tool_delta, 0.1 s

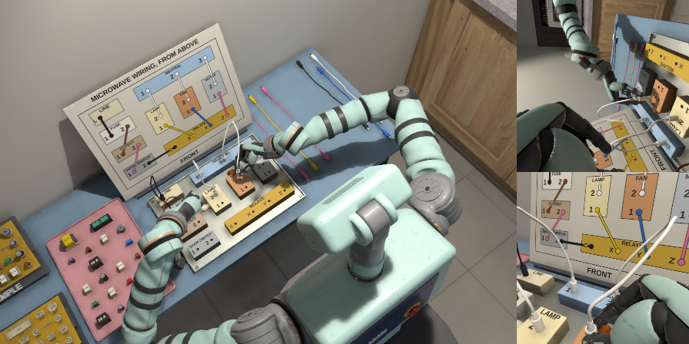R -129 1207 659, -49 71 -50, -64 9 76, 2, tips 13 29 105, 14 49 106, 5 38 53. L -246 1056 489, -39 74 54, -75 9 -66, 11, tips 13 -23 104, 13 -56 105, 6 -36 63. Base. Camera 1289, -6 88 47, 100 6 0

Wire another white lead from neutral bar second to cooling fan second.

R490500508503498504498t501508498i501492498m500500501 L500500500500500500499t500499500i500501500m500500500 B500500500
